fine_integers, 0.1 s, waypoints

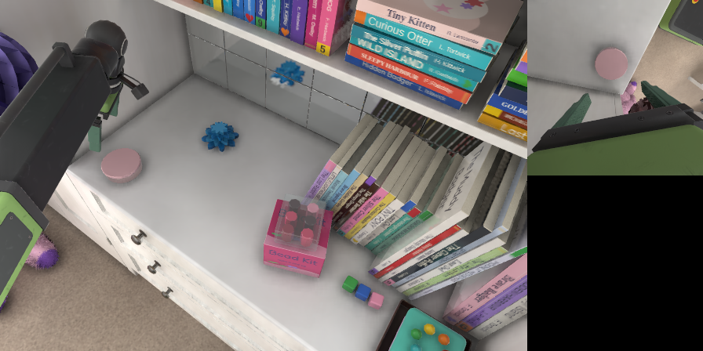R 682 442 159, -17 28 -94, -86 -51 0, 110. Camera 371 -248 816, 50 35 -79, 58 -81 1
68183,44177,15898,-25615,14530,4306,11000

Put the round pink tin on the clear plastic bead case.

68197,44155,13915,-25484,14522,4484,11000
